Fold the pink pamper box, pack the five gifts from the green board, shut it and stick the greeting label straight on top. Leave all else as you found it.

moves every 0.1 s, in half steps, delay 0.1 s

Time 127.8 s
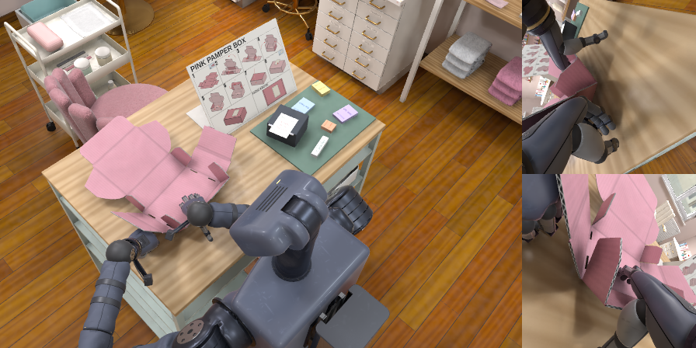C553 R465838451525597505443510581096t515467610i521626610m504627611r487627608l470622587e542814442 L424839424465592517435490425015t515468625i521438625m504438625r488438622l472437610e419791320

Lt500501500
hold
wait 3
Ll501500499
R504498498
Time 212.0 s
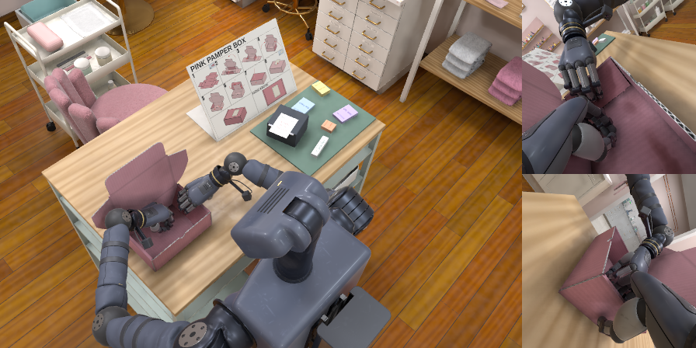C553 R458836465460591515432482429030t515527623i521571624m504573625r487570621l472572609e566809454 L438842447508599510430513429000t516458621i520444624m504442625r487439622l473437609e425791351

R494512506515500483500t500507499i500494500m500497500r500498500l500498500
R494512504515500483500t500507499i500493499m500497500r500498500l500497500 Lt499507502
R494512506515500483500t500507499i500493499m500497500r500497500 Lt500506502i501500500
R496514506515500481500 Lt500504502m500499500
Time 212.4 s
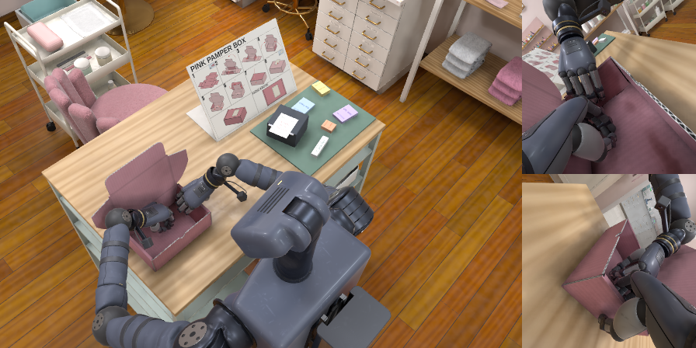C553 R458838466471592526431499428024t515530623i521568625m504569625r487567621l472569609e562807457 L438842447508599510430512429001t516458621i520442624m505442625r487439622l473437609e425791351

R496516508511500484500t500508498i500492498m500497499r500498500l500498500 Lt500502502i500501500
R498518508506500490500t500509498 Lt500501501i500502500
R500516510502500496500i500493499m500498500 L504532500m499500500
R500516510m500499500
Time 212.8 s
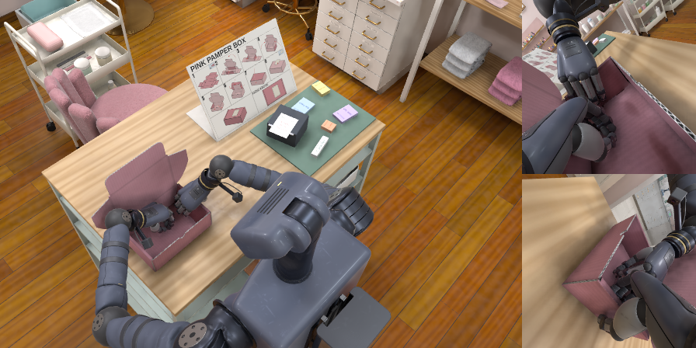C553 R458838466479592533431510428023t516530624i521569625m504567624r487565621l472567609e558806458 L438842447508599510430513429002t516458621i521443624m504441625r487439622l473437609e425791351

Lt500502502i500501500
R500516510496500502500t500517494i500487497m500496499 Lt500502502
R503518514486500513500t500519494i500486497 L502532498t500503502
R507518516479500523500t500521493i500485496m500495499r500498500l500498500 Lt500505502i500499500
R507518516477500527500i499485496m500495499 Lt500506502m501499500
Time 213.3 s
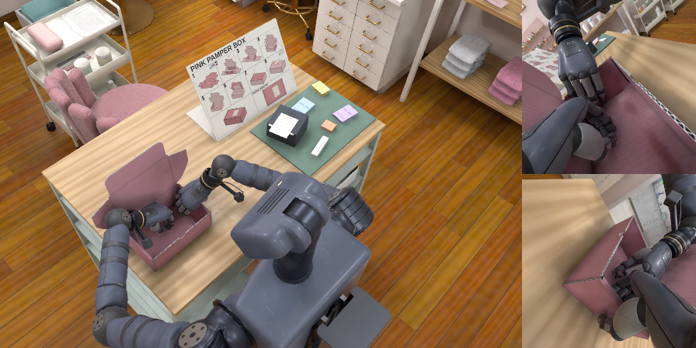C553 R458838466474592529431503428022t516531623i521568625m504567624r487565621l472567609e560807458 L438842447508599510430513429001t516458621i521442625m504441625r487439622l473437609e425791351

R505518516481500523500t501520493i499483495m500493498r501496499 Lt500507502
Rt502520493i499482495m500491497r501494498
R498514512496502502500t503520493i500481494r501492497l501498500 Lt500504502i500501500
Lt500500501i500502500m500501500
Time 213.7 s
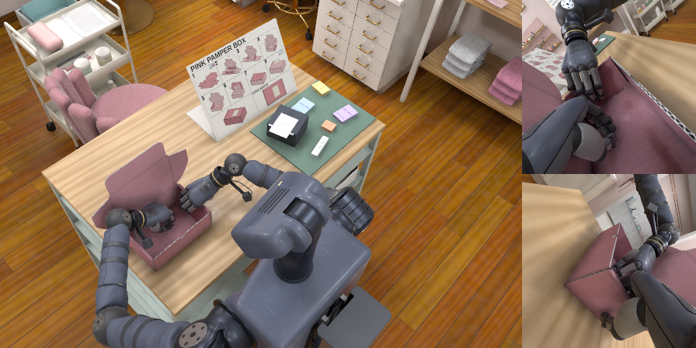C553 R459838467459590517432483428018t514535622i521567625m504567625r487566622l472565609e566809455 L438842447508599510430513429002t515458621i521442624m504440625r487439622l473437609e425791351

R498516510500502502500t504521492i499483494m501492496 Lt500498500i500503499m500502499
R496522508508502510500 L502534500
R496526506513504516500t504521491l500498499 Lt500500501i500502499m500501500
R496530506515504517500
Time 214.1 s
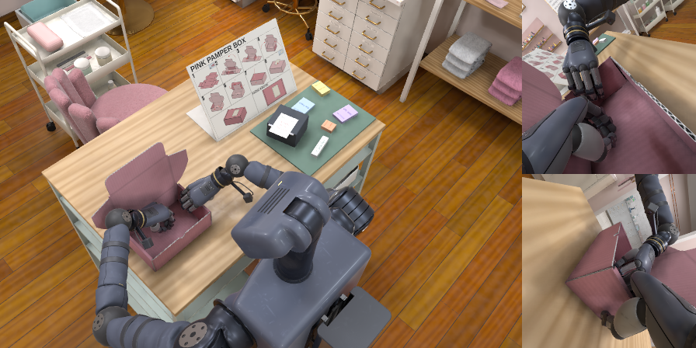C553 R459839467455587522432483428010t514537621i521562623m505563623r487564621l472565610e570810453 L438842447508599510430513429000t515457620i521444624m505442624r487439622l473437609e425791351

R494530506513504514500
R492528506506502506500t504523490m500495499r500497499l501498500 Lt500503501
Rt504524489i500487496r500496499 L500532498t500504502i500500501
Rt505526488 Lt500505502m500499500
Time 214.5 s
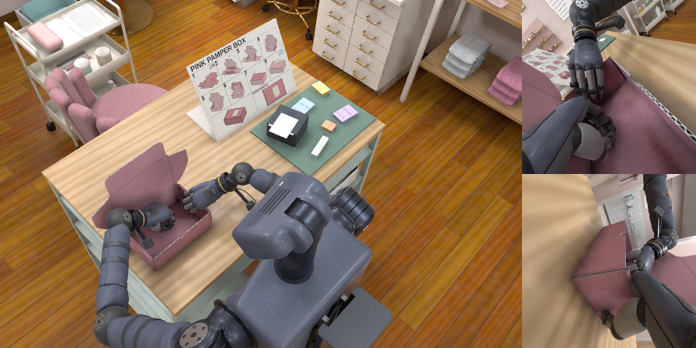C553 R459839467449581529432483429009t514538621i520561623m505563623r487564621l472565609e572811451 L438842447508599511430513429000t515457620i521444624m504442624r487439622l473437609e425791351

R492528506500500502500t505526487i500486495m500495498 L500534498i500499501
R492530506t505527487i499485495m500494498 Lt500506503i500498501
R492536508t505528486r501495499 Lm500499501
R492540508
R492544508t505529485i499484494 Lt500508503i501497501
